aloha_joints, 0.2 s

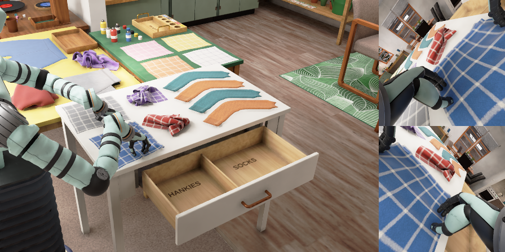R joints 42 34 -47 102 47 -92 83, 523 -111 862, 0 0 -100, 100 8 0, 26, tips 13 20 104, 18 58 105, 3 58 105. L joints 51 35 -60 103 51 -100 107, 507 87 863, 0 0 -100, -100 -8 0, 25, tips 13 -20 105, 18 -58 106, 4 -58 105. Torso joints 288. Base. Camera -6 -1325 1853, 45 71 -55, 85 -52 2
[0.884, 0.603, -1.048, 1.802, 0.889, -1.747, 1.865, 0.31, 0.013, -0.020, 0.105, 0.018, -0.058, 0.106, 0.004, -0.058, 0.105, 0.736, 0.592, -0.827, 1.782, 0.822, -1.602, 1.443, 0.32, 0.013, 0.020, 0.104, 0.018, 0.058, 0.105, 0.003, 0.058, 0.105, 0.288, 0.000, 0.000, 0.000]

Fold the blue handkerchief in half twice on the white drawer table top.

[0.883, 0.601, -1.050, 1.796, 0.890, -1.743, 1.861, 0.19, 0.013, -0.025, 0.105, 0.018, -0.052, 0.106, 0.004, -0.052, 0.105, 0.737, 0.591, -0.828, 1.775, 0.824, -1.601, 1.441, 0.23, 0.013, 0.023, 0.104, 0.018, 0.053, 0.105, 0.003, 0.054, 0.105, 0.287, 0.000, 0.000, 0.000]
